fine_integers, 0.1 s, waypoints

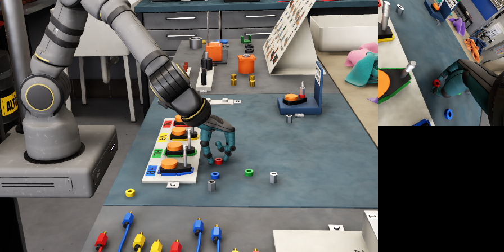R 472 -123 13, 0 0 -100, 90 43 0, 11, tips 13 22 104, 12 56 106, 5 36 62. Base. Camera 504 -1091 469, -9 93 -37, 100 8 -4
47197,-12278,1276,16707,26591,-52,1121,1262,2249,10441,1236,5621,10561,544,3639,6236,0,0,0

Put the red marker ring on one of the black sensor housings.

47156,-12261,1261,16564,26631,5,736,1252,2437,10437,1241,5370,10541,532,3609,6233,-15,81,3
